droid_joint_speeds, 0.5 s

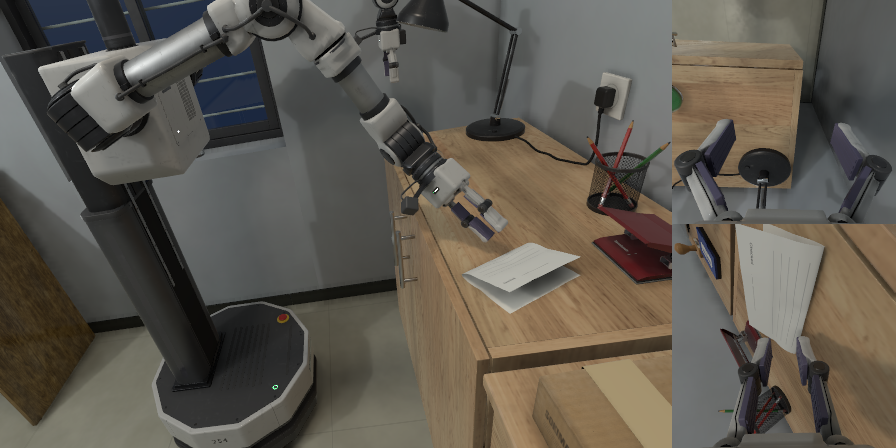R joints 113 2 83 -112 -36 59, 739 -387 914, 57 -56 -60, -37 48 -79, 27. L joints 128 0 66 0 -62 0, 680 248 1056, 0 0 -100, 0 100 0, 96. Torso joints 672. Camera 508 -944 1302, -5 86 -51, 99 -4 -16

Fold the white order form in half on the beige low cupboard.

[0.10, 0.09, -0.03, 0.47, 0.26, -1.16, 0.72, 0.00, 0.00, 0.00, 0.00, 0.00, 0.00, 0.00, 0.000]
